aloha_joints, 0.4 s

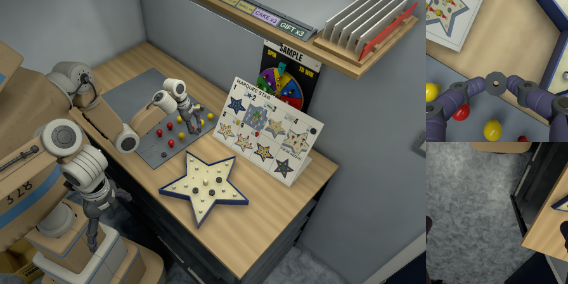R joints 128 -8 -99 78 -84 40 85, 347 -21 403, 0 0 -100, 0 100 0, 126, tips 0 -74 146, 0 74 147. L joints 16 2 61 107 16 -103 23, 290 574 112, 36 8 -93, 18 -98 -1, 18, tips 0 17 146, 0 -18 146. Torso joints 666. Base. Camera 718 -253 1158, -25 58 -77, 91 41 1
[0.280, 0.038, 1.067, 1.871, 0.287, -1.797, 0.399, 0.14, 0.000, 0.017, 0.146, 0.000, -0.018, 0.146, 2.241, -0.139, -1.731, 1.367, -1.466, 0.698, 1.488, 1.00, 0.000, -0.074, 0.146, 0.000, 0.074, 0.147, 0.666, 0.000, 0.000, 0.000]

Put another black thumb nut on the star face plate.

[-0.090, 0.110, 0.325, 2.089, 0.379, -1.661, 1.456, 0.03, 0.000, 0.004, 0.141, 0.000, 0.002, 0.139, 2.241, -0.144, -1.733, 1.361, -1.465, 0.699, 1.487, 1.00, 0.000, -0.074, 0.146, 0.000, 0.074, 0.147, 0.666, 0.000, 0.000, 0.000]
